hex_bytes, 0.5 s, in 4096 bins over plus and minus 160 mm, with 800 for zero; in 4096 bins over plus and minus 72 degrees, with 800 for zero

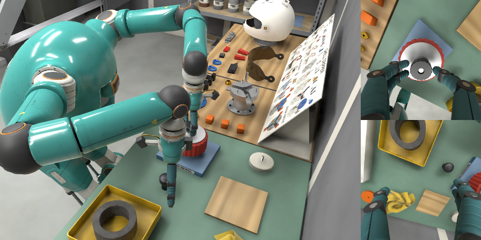R 4 609 522, 1 100 1, -1 -1 100, 126, tips 0 -75 146, 12 74 147, -12 74 147. L 64 664 794, 1 100 1, 12 1 -99, 47, tips 0 33 145, 12 -31 147, -12 -32 146. Base. Camera 800, 3 63 78, 100 -4 0

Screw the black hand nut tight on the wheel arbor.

8008008008008008000008008008008008008008008008008017F57F58027FF1A69F5800800800800800800800800800800800800
